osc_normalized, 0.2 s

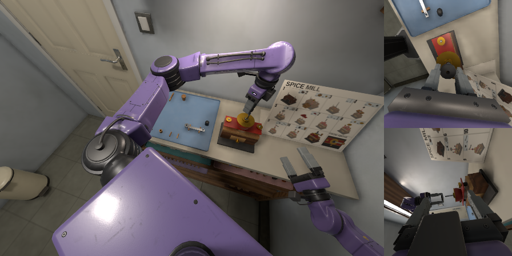R 490 -148 179, 67 74 0, 0 0 -100, 94. L 545 88 242, -1 1 -100, 99 -12 -1, 37. Base. Head 40 58. Camera 103 43 661, 41 34 -85, 64 -77 0

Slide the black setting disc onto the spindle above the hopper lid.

[0.000, 0.000, 0.000, 0.000, 0.000, 0.000, -1.00, 0.010, -0.025, -0.032, 0.000, 0.000, 0.000, 0.43, 0.000, 0.000, 0.000, 0.000, 0.000]
